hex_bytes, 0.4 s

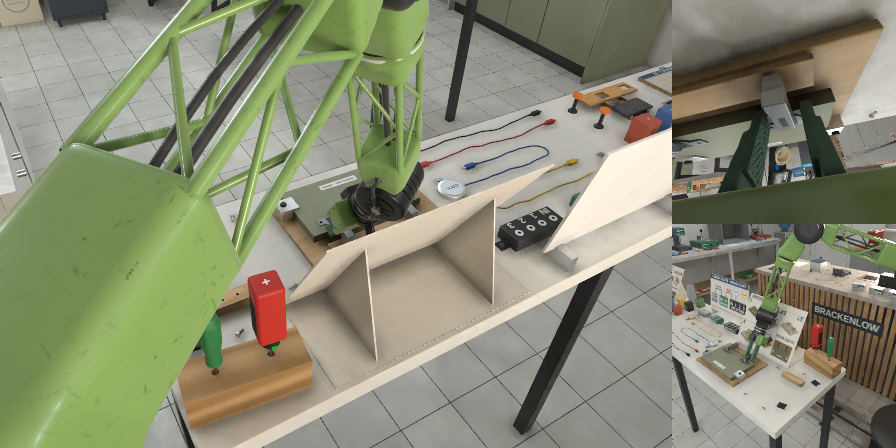R 33 742 836, -30 82 49, -86 0 -52, 34. Base. Camera 776, 2 66 75, 100 -3 0

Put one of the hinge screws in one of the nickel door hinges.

7E27FF7D5800800800AC1800800800
